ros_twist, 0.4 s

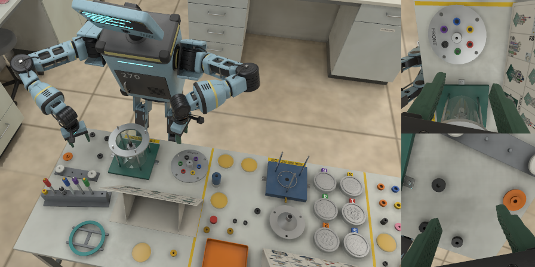R 412 -244 149, -1 0 -100, 61 -79 -1, 70. L 384 282 316, 1 -1 -100, 98 -19 1, 56. Base. Camera 1224 545 1539, -58 -12 -81, -21 98 0

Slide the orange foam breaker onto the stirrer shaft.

right_twist: {linear: {x: 0.029, y: -0.162, z: -0.161}, angular: {x: 0.00, y: 0.00, z: 0.00}}
right_gripper: {position: 0.070}
left_twist: {linear: {x: 0.000, y: 0.000, z: 0.000}, angular: {x: 0.00, y: 0.00, z: 0.00}}
left_gripper: {position: 0.056}
cmd_vel: {linear: {x: 0.000, y: 0.000}, angular: {z: 0.000}}
